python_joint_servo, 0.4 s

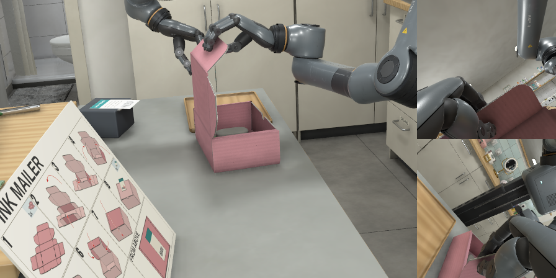R joints 72 27 -66 33 118 -115 -159, 578 -164 951, -11 41 -90, -99 7 15, 0, tips 17 39 122, 24 52 123, 6 53 125, -13 55 121. L joints 22 22 -67 99 -72 -77 98, 535 -19 1033, 88 7 -47, -46 -8 -88, 1, tips 17 -37 123, 24 -55 124, 6 -55 125, -13 -55 122. Torso joints 728. Base. Camera 556 1355 1321, 0 -94 -35, -100 3 -7
right.servo_j([1.259, 0.476, -1.157, 0.579, 2.065, -2.002, -2.770])
right.gripper.move(0.000)
right.move_thumb(0.017, 0.039, 0.122)
right.move_index(0.024, 0.052, 0.123)
right.move_middle(0.006, 0.053, 0.125)
right.move_ring(-0.013, 0.055, 0.121)
left.servo_j([0.381, 0.382, -1.163, 1.722, -1.259, -1.347, 1.717])
left.gripper.move(0.001)
left.move_thumb(0.017, -0.037, 0.123)
left.move_index(0.024, -0.055, 0.124)
left.move_middle(0.006, -0.055, 0.125)
left.move_ring(-0.013, -0.055, 0.122)
torso.move(0.728)
base.move(0.000, 0.000, 0.000)

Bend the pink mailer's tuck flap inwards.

right.servo_j([1.258, 0.477, -1.156, 0.578, 2.067, -2.003, -2.765])
right.move_thumb(0.022, 0.067, 0.109)
right.move_index(0.023, 0.037, 0.116)
right.move_middle(0.006, 0.040, 0.118)
right.move_ring(-0.013, 0.049, 0.119)
left.servo_j([0.380, 0.382, -1.163, 1.722, -1.261, -1.349, 1.719])
left.gripper.move(0.023)
left.move_thumb(0.017, -0.024, 0.123)
left.move_index(0.025, -0.068, 0.124)
left.move_middle(0.006, -0.068, 0.124)
left.move_ring(-0.014, -0.067, 0.121)
